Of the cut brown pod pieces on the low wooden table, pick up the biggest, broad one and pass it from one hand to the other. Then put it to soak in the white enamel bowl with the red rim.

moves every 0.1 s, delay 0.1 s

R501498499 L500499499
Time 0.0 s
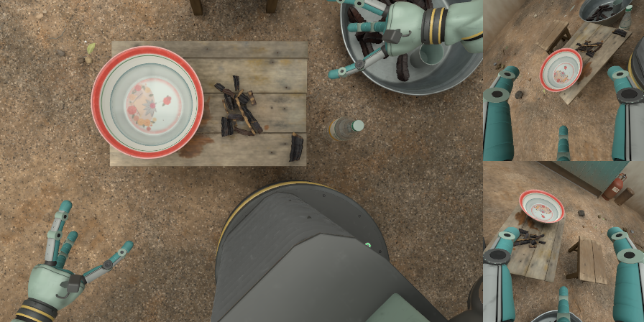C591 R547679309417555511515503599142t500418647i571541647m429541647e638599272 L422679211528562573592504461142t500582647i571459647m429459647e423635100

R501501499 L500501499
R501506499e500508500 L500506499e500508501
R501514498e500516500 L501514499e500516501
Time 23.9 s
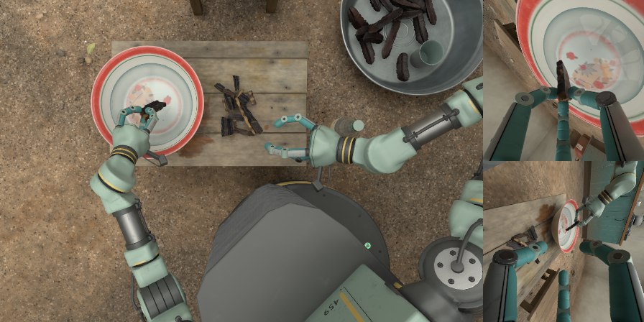C591 R520715258413547514469425558059t500462647i532519647m467519647e624653279 L433741277509571570492571430014t500516646i512492645m488493645e455695170

L501524507t500493497i500504499m503507498e503493514
L501518506t500494498i501503500m502505499
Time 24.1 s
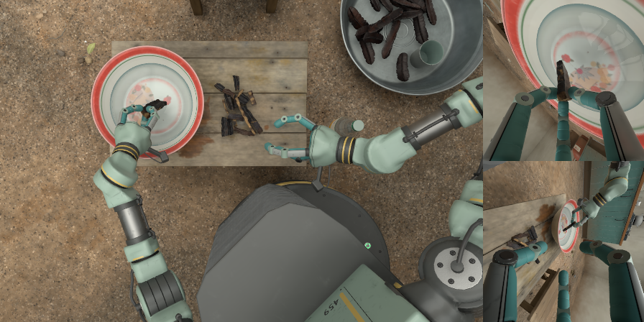C591 R520715258413547514469425558059t500462647i532519647m467519647e624653279 L433746278509571570492571430014t500517646i512492645m488493645e455694173

L501515505
L501509503t499492497m502505498
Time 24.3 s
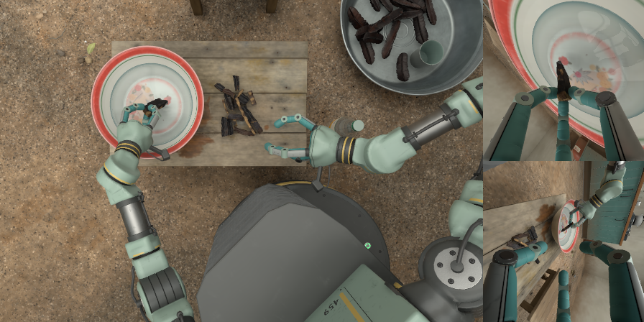C591 R520716258413547514469425558059t500462647i532519647m467519647e624653279 L433749279509571570492571430015t500517646i513492646m488493645e456693175

hold
hold
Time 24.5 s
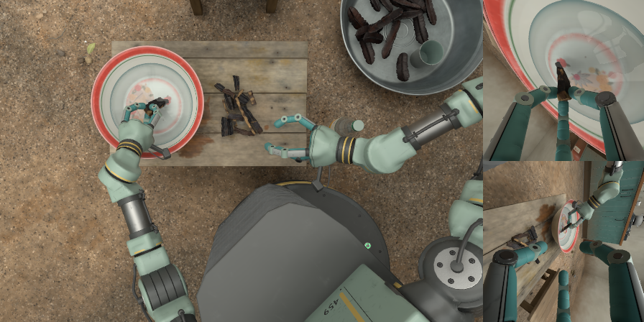C591 R520715258413547514469425558059t500462647i532519647m467519647e624653279 L434750280509571570492571430015t500517646i513492646m488493645e456693176

hold
hold
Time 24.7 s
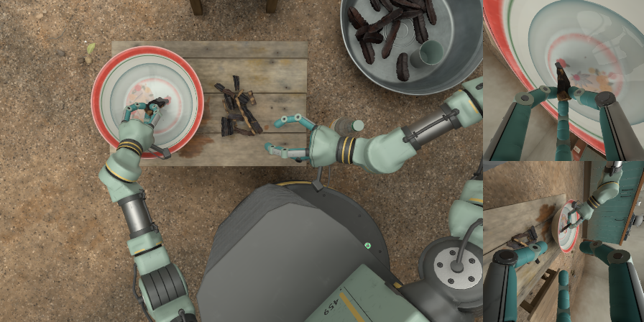C591 R520715258413547514469425558059t500462647i532519647m467519647e624653279 L434750280509571570492571430015t500516646i513492646m488493645e456693176

hold
Lt500496498i500502499m501503499
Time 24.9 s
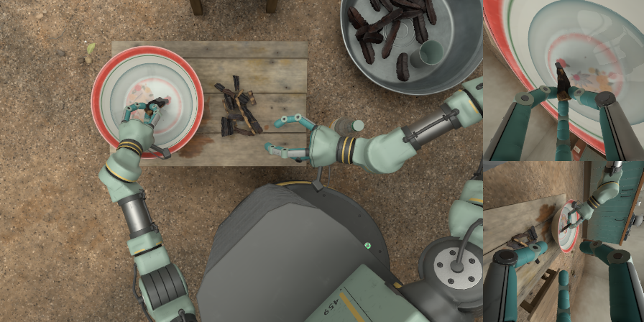C591 R520715258413547514469425558059t500462647i532519647m467519647e624653279 L434750280509571570492571430015t500516646i513492646m488493645e456693176

L500497499t500501500i499500500m501500500
L500496499t500502500i501499500m499499500
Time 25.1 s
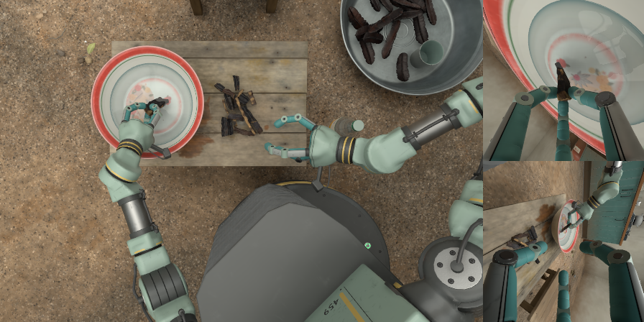C591 R520715258413547514469425558059t500462647i532519647m467519647e624653279 L434750280509571570492571430016t500518646i513492646m488492645e456693176

L500496499t500503500i503498500m497499500
L500496499t500503500i504498500m496498500
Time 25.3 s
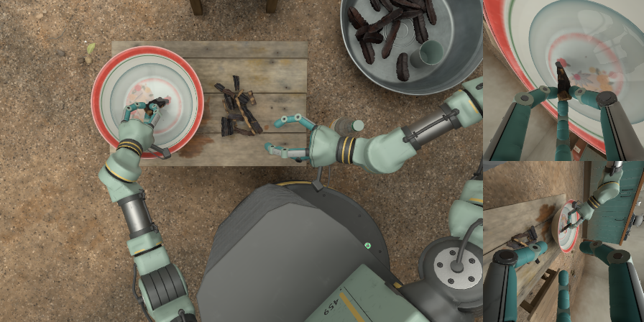C591 R520715258413547514469425558059t500462647i532519647m467519647e624653279 L434750280509571570492571430018t500519646i514491646m488492645e456693176

L500495498t500507500i508496501m491496501
L500488496t500513500i513493501m486493501
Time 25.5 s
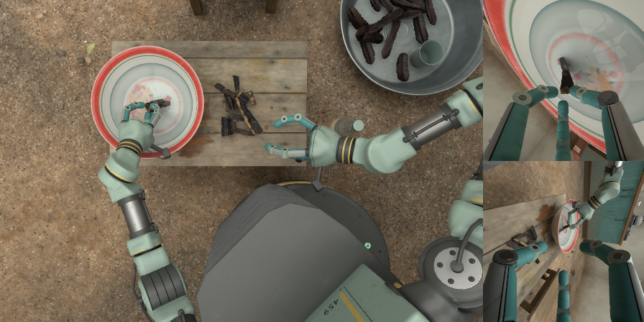C591 R520715258413547514469425558059t500462647i532519647m467519647e624653279 L433749280509571570492571430024t500522647i517489646m484490645e456693175

L500481492m488493501
L499471486m491495500
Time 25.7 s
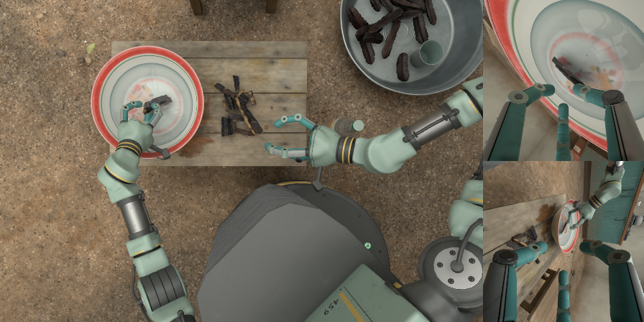C591 R520715258413547514469425558059t500462647i532519647m467519647e624653279 L433746279509571570492571430045t500532646i526484647m474485646e455694173

L498464481t500502500i503499500m496498500
L497458473t500508500i508496500m491495500
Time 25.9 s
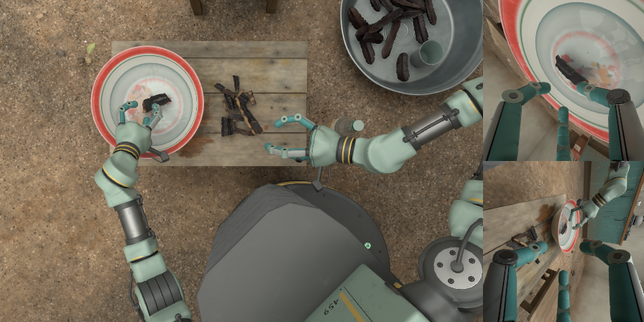C591 R520715258413547514469425558059t500462647i532519647m467519647e624653279 L433741276508571570492571430048t500533646i528484647m472484646e453695169

L496455466t500515500i514492500m486492500
L496455460t500514500
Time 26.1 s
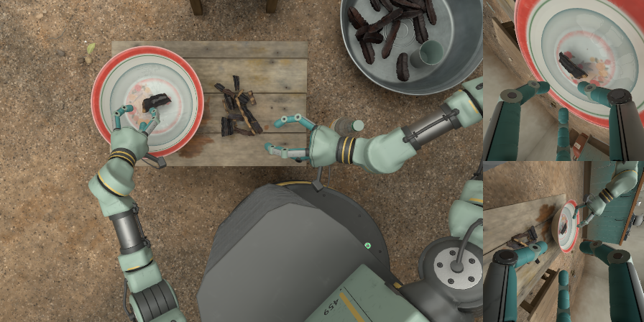C591 R520715258413547514469425558059t500462647i532519647m467519647e624653279 L432734271508571570492571430061t500539647i533481647m467481646e449696163

L496457458
L496464465
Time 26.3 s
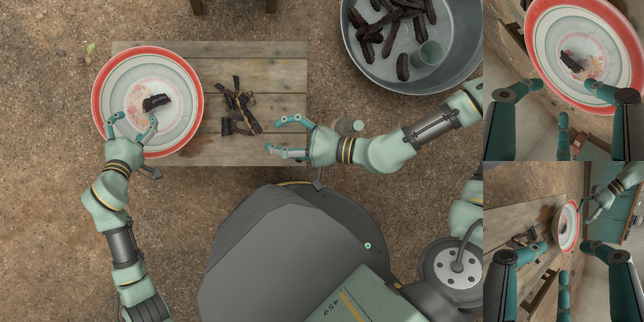C591 R520715258413547514469425558059t500462647i532519647m467519647e624653279 L432727264508571570492571430077t500547647i540477647m460477646e445696156

L497474474
L498485485
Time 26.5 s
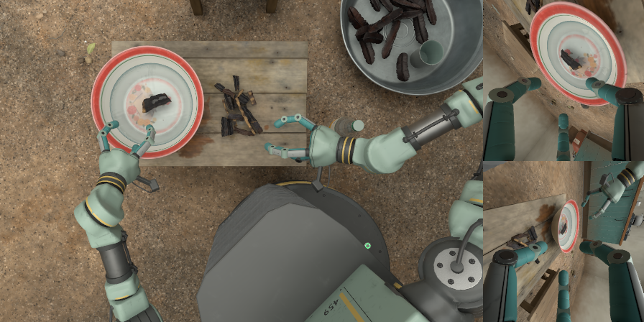C591 R520715258413547514469425558059t500462647i532519647m467519647e624653279 L431721259508571570492571430079t500548647i541476647m459476646e442695151

hold
hold
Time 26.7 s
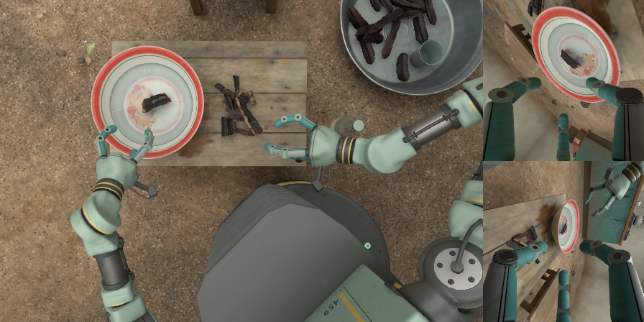C591 R520715258413547514469425558059t500462647i532519647m467519647e624653279 L431720258509571570492571430079t500548647i541476647m459476646e441695150

hold
hold
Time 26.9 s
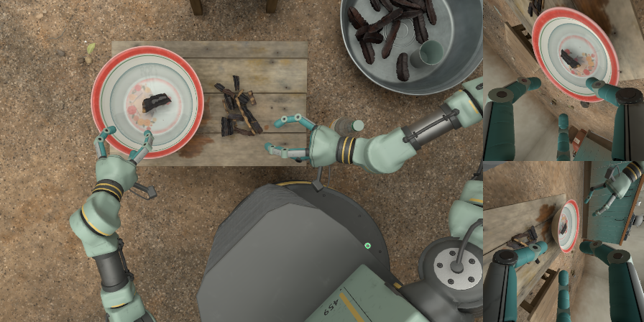C591 R520715258413547514469425558059t500462647i532519647m467519647e624653279 L431720258509571570492571430079t500548647i541476647m459476646e441695149

hold
hold
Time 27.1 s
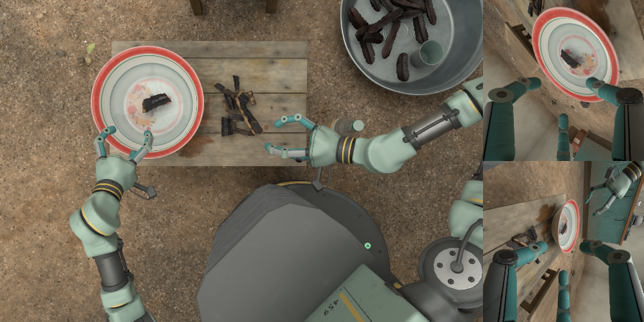C591 R520715258413547514469425558059t500462647i532519647m467519647e624653279 L431720258509571570492571430079t500548647i541476647m459476646e441695149

L501498499
hold
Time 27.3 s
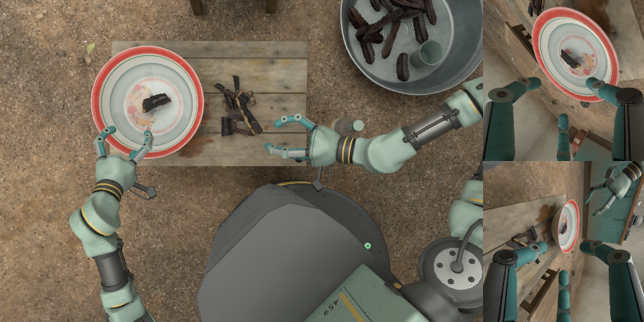C591 R520715258413547514469425558059t500462647i532519647m467519647e624653279 L431720258509571570492571430079t500548647i541476647m459476646e441695149

hold
L500499499
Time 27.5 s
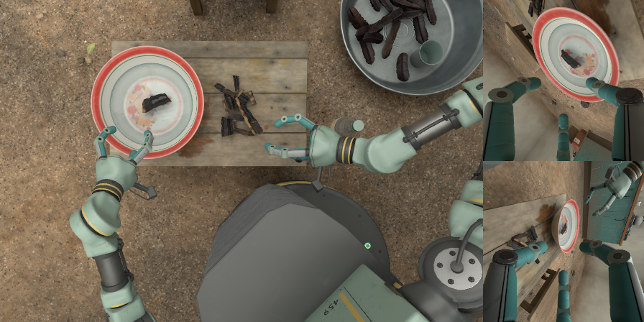C591 R520715258413547514469425558059t500462647i532519647m467519647e624653279 L431720258509571570492571430079t500548647i541476647m459476646e441695149

hold
hold
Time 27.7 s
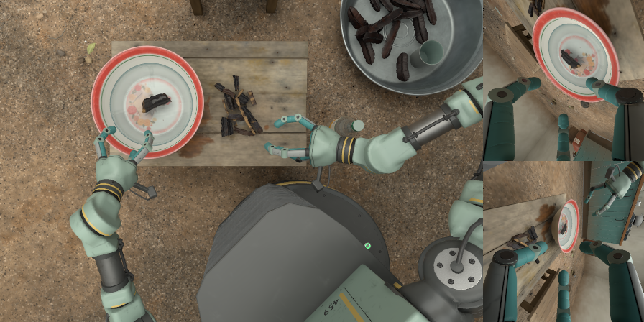C591 R520715258413547514469425558059t500462647i532519647m467519647e624653279 L431720257509571570492571430079t500548647i541476647m459476646e441695149

hold
hold
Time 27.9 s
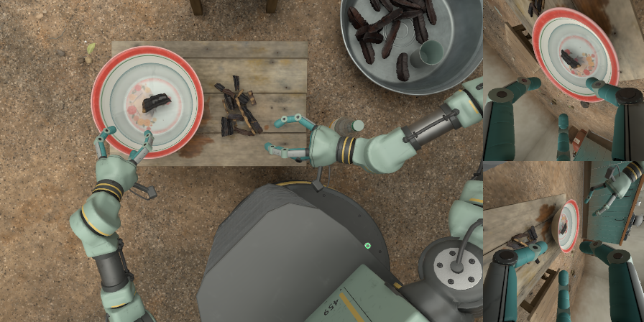C591 R520715258413547514469425558059t500462647i532519647m467519647e624653279 L431720257509571570492571430079t500548647i541476647m459476646e441695149

hold
hold
